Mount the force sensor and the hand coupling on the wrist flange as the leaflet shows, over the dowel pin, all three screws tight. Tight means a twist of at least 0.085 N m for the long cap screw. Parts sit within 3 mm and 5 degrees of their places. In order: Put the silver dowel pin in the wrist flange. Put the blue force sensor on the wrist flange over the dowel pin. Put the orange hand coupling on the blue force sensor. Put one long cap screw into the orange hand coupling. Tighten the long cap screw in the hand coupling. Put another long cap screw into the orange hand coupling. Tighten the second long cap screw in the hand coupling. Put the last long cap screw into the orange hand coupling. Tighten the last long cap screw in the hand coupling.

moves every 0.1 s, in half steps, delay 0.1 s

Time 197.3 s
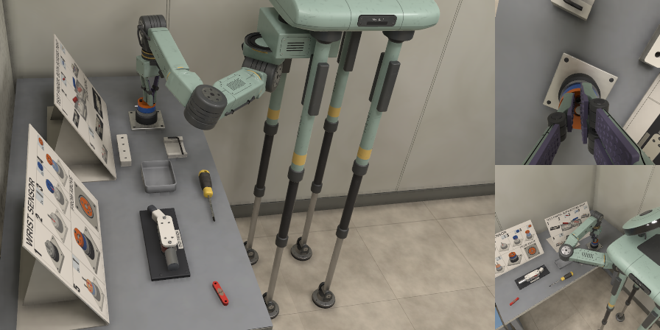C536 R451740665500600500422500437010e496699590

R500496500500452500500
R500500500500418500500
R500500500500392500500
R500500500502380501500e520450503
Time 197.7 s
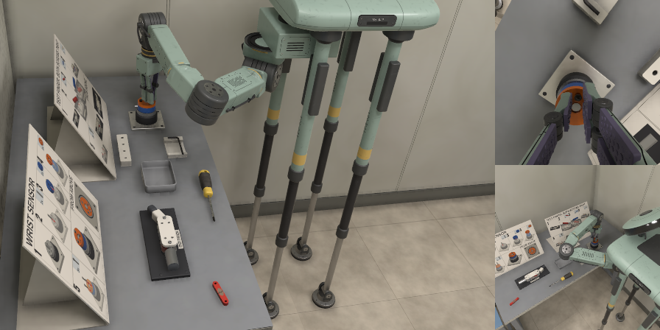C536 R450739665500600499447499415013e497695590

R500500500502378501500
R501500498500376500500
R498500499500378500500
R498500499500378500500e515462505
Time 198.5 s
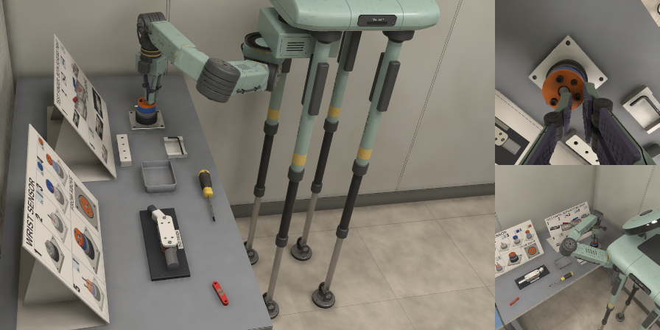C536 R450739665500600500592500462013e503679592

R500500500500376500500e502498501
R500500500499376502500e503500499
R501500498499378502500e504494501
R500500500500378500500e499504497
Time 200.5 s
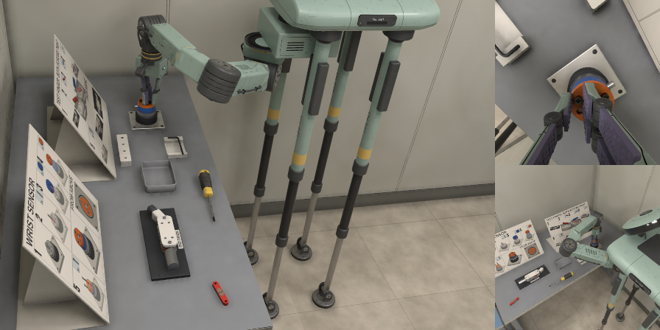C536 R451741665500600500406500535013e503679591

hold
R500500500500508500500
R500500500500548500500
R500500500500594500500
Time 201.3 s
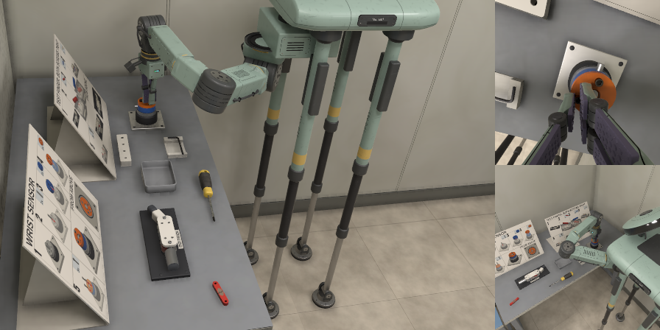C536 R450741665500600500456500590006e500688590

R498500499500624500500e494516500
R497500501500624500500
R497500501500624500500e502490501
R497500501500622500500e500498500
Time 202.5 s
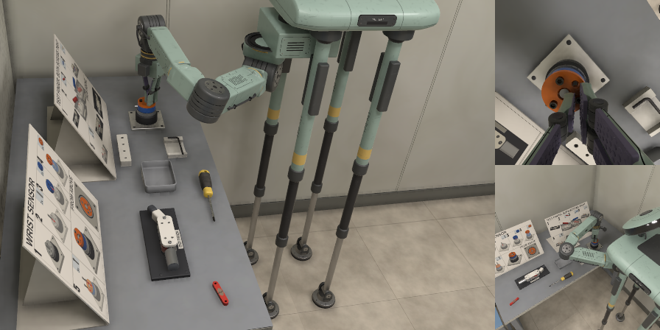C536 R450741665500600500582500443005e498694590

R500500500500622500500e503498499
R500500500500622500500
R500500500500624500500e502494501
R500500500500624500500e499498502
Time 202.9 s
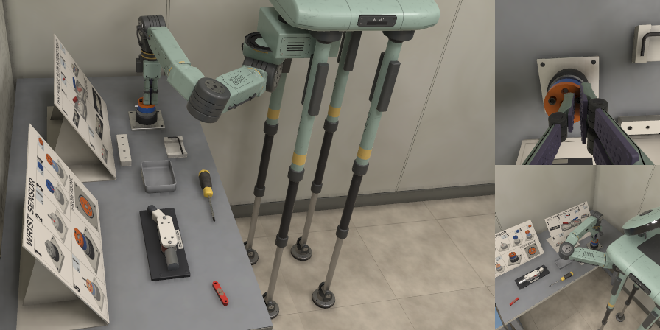C536 R450741665500600500510500400005e497695590

R500500500500622500500
R500500500500614500500
R500500500500574500500
R500500500499532502500
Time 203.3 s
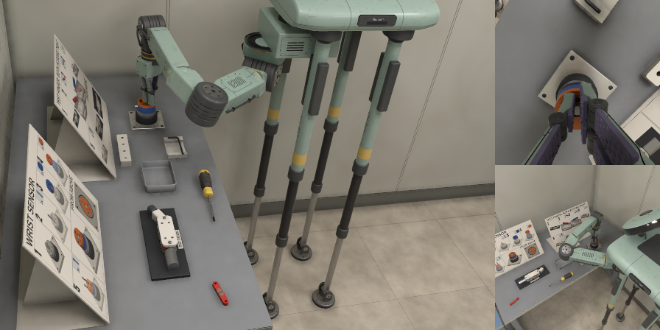C536 R450741665500600500432500427005e496698590

hold
hold
R498494499500498500507
R498488499500496500500
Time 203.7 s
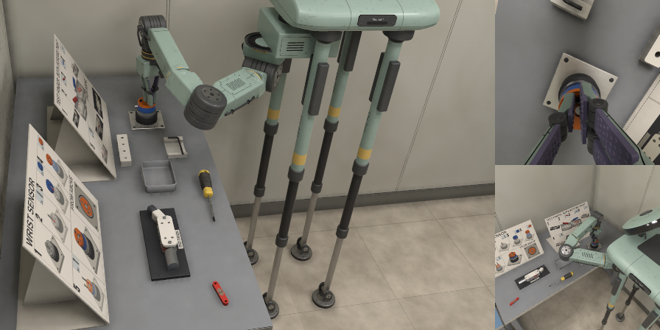C536 R450741665500600500422500437005e496699590

R496486499500476500500
R500494500500452500500
R500500500500418500500
R500500500500394500500
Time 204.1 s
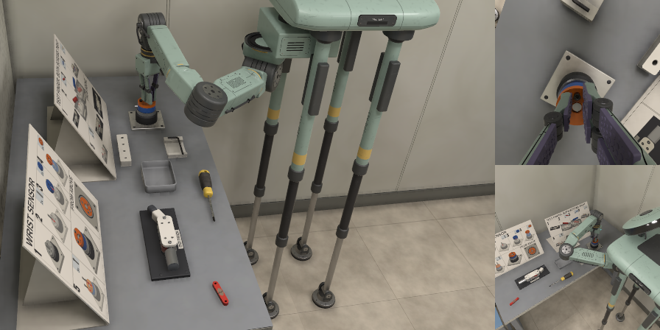C536 R450739665500600500434500425013e496697590

R500500500502380501500e520450503
R500500500502376501500
R500500500500378500500
R498500499500378500500
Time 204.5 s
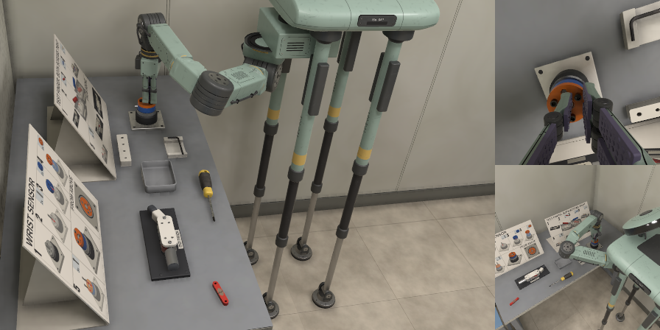C536 R450739665500600500508500400013e500687591

R500500500500378500500
R501498498502376501500e512480502
R500498500502376501500e503500499
R498500499500376500500e499506497
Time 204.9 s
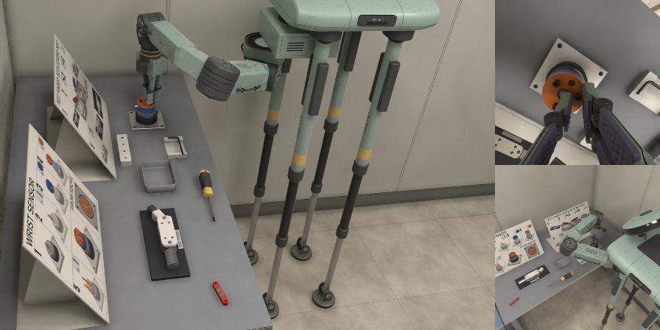C536 R450739665500600500582500442013e503679592

R500502500500378500500e499498502
R500500500500378500500e502496501
R501500498499378502500e501506498
R501500498500374500500e502498501
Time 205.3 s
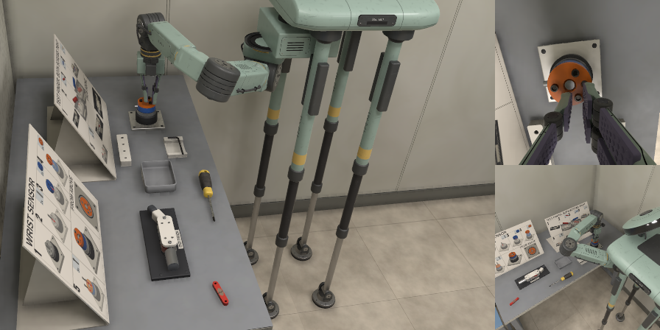C536 R450739665500600500597500525013e503679592

R500500500500376500500e501502498
R500500500500376500500e502494501
R500500500500376500500e498506499
R502500501500376500500e500502500
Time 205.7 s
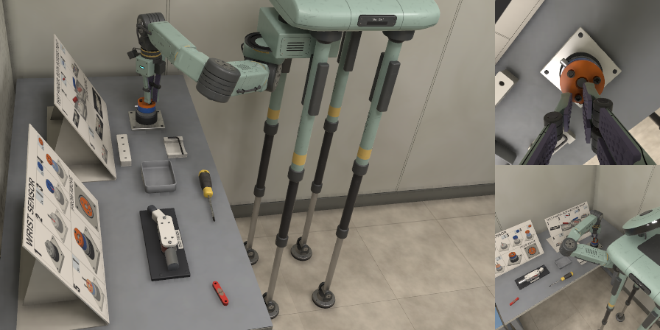C536 R450739665500600500542500591013e503679592

R502500501500378500500e498506499
R500500500500376500500e502494501
R500500500500376500500e500498500
R500502500500380500500e500502500
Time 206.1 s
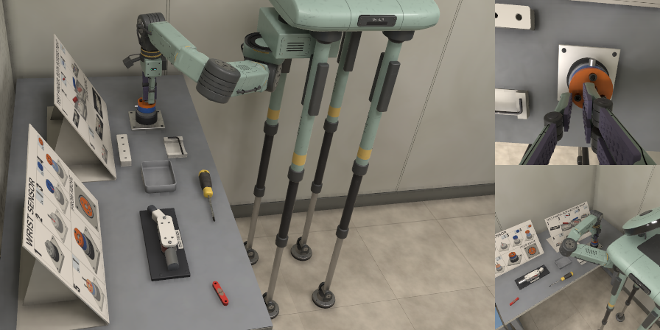C536 R450739665500600500457500590013e503679592

R502508501500402500500e497514497
R502514501500428500500e499508497
R502512501500460500500e501502498
hold
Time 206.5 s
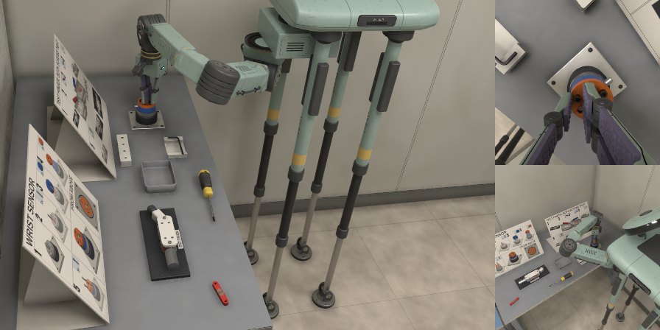C536 R450741665500600500409500541013e503680591

hold
hold
R500500500500500500487
R500500500
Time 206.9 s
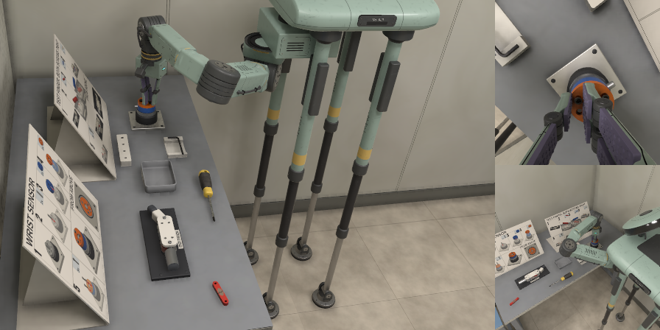C536 R450741665500600500406500535013e503680591

hold
hold
hold
hold
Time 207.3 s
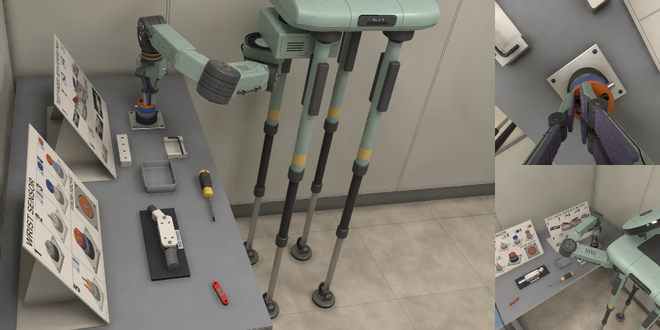C536 R451741665500600500406500535005e503680591

hold
hold
R498502499500526500500
R498500499500570500500
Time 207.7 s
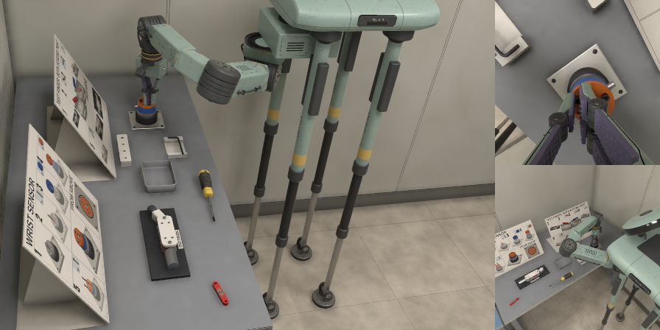C536 R451741665500600500407500536004e503680591

R498500499500604500500
R498502499500618500500
R498502499500620500500e481554493
R498500499500620500500
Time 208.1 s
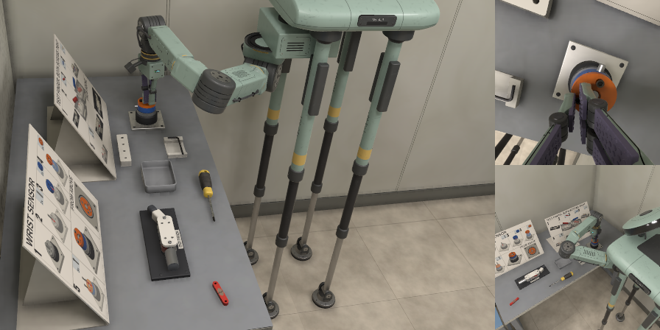C536 R450741665500600500454500589004e501687590

R498500499500616500500
R497500501500618500500e496510499
R497500501502618501500e500504500
R497500501500618500500e504488499
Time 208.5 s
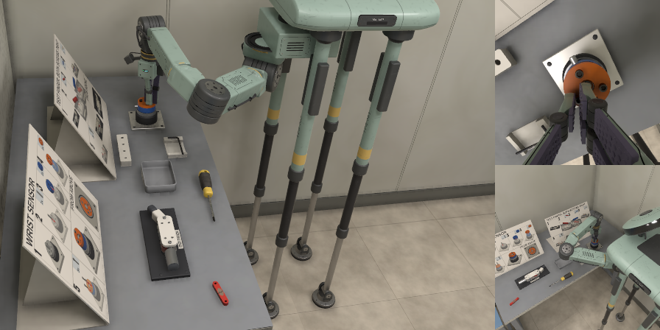C536 R450741665500600499536501593004e498694590

R497500501500616500500e500498500
R497500501500618500500e497502501
R497500501500620500500e500500500
R499500502500620500500e497502501
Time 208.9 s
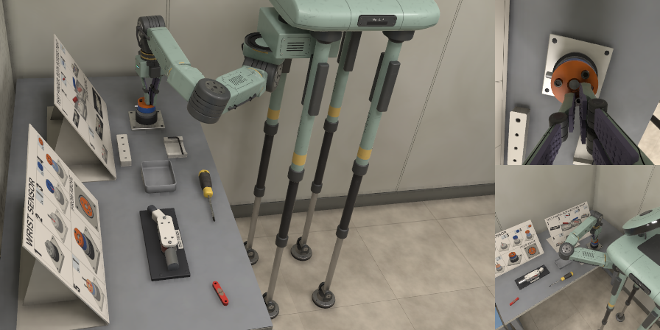C536 R450741665500600500593500536004e498694590

R499500502500618500500e502490501
R499500502500618500500
R499500502500618500500e497500503
R499500502500618500500e499496502
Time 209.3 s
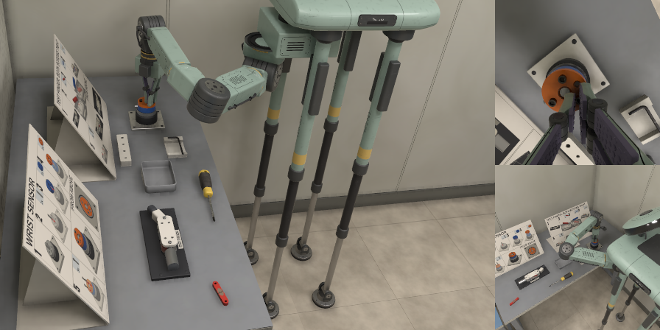C536 R450741665500600500589500455004e498694590

R499500502500620500500
R500500500500618500500e502496501
R500500500500608500500e502494501
R500500500500594500500
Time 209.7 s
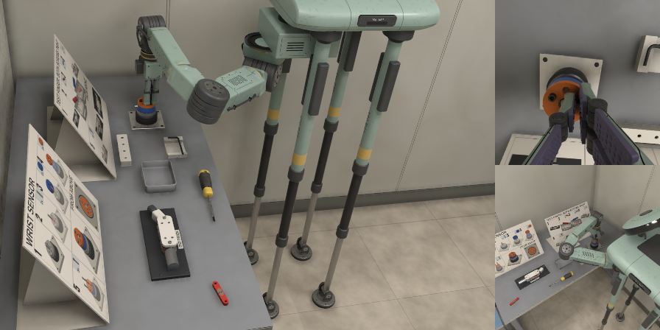C536 R450741666500600500525500403004e498695590

R500500500500576500500e501490503
R500500500500562500500e506480502
R500500500500548500500
R500500500500538500500
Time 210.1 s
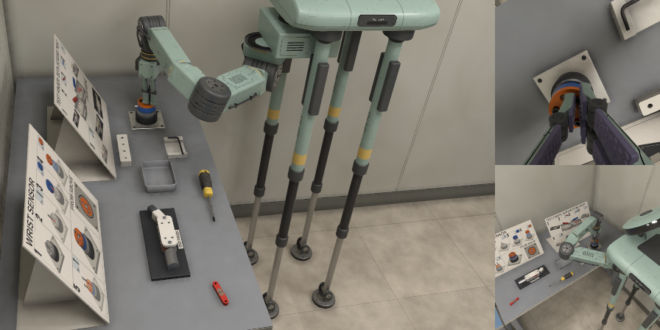C536 R450741666500600500474500403004e498693590

R500500500500530500500
R500500500499522502500
R500500500499514502500
hold
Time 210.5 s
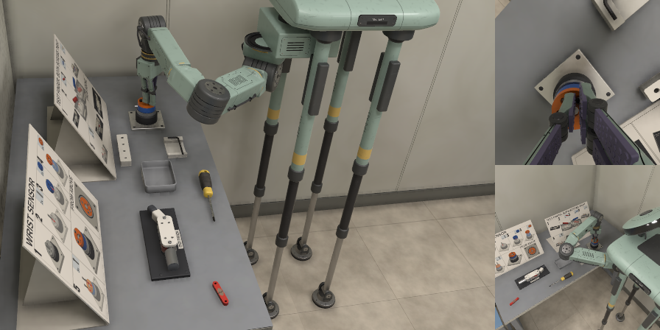C536 R450741666500600500457500410004e498695590

hold
R498500499500500500514
R498500499500500500507
hold
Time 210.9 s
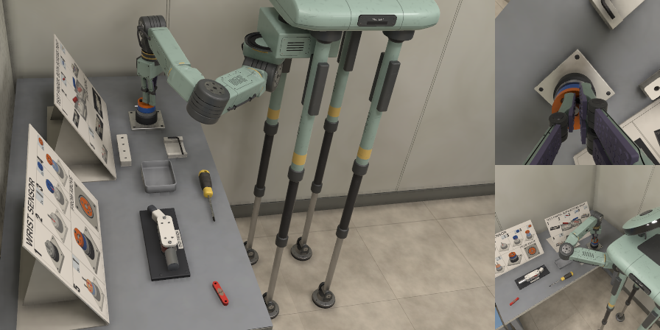C536 R450741665500600500455500410006e498695590

R500502500
hold
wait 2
R500490500
R500480500
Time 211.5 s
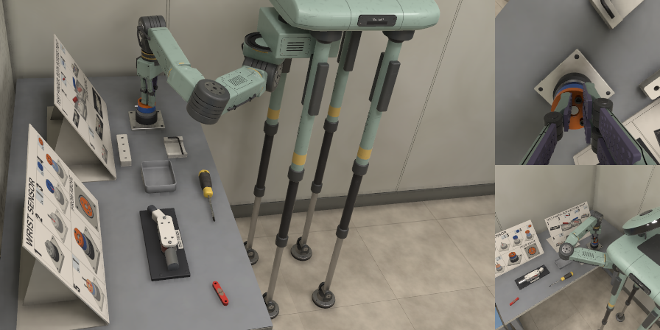C536 R450741665500600500455500411013e498695590

R500470500
R500468500
R500480500
R500492500
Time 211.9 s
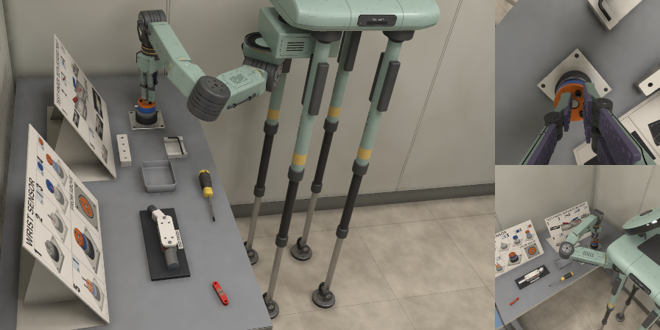C536 R450736665499600500455500411013e498692590

hold
hold
R500486500500500500540
R499468502500500500540
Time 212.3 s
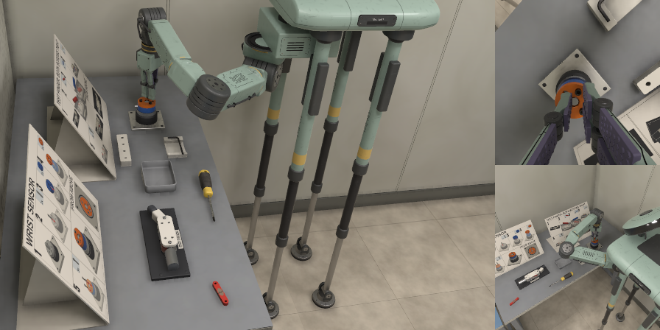C536 R450735665500600500455500411013e498692590

R499448502501500498540
R500438500501500498540
R500434500500500500540
R502440501500500500534
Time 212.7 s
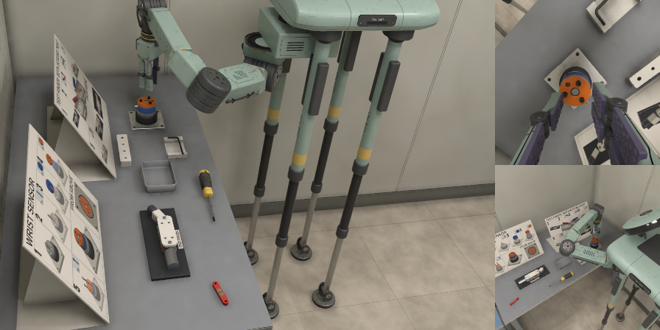C536 R450724665500600500455500411040e497687592

R502448501
R500460500e501474509
R500480500
R500494500
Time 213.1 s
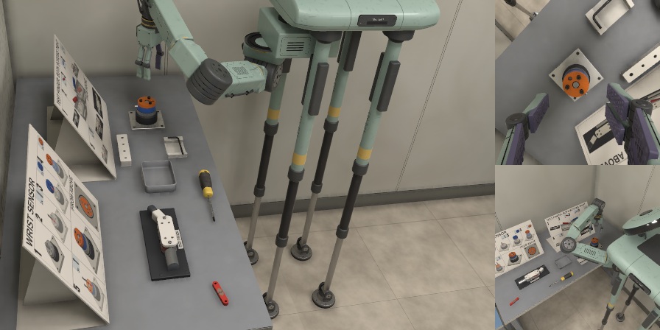C536 R450714666500600500455500411070e497682594

hold
hold
R500500500
hold
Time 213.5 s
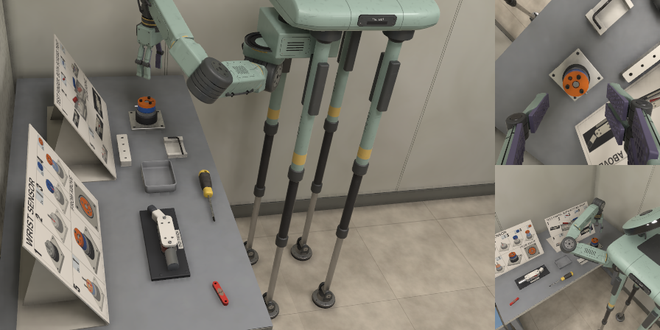C536 R450714666500600500455500411070e497681594

hold
hold
hold
hold
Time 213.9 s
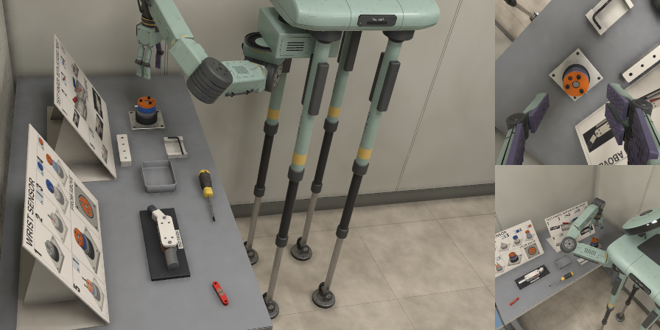C536 R450714666500600500455500411070e497681594

done
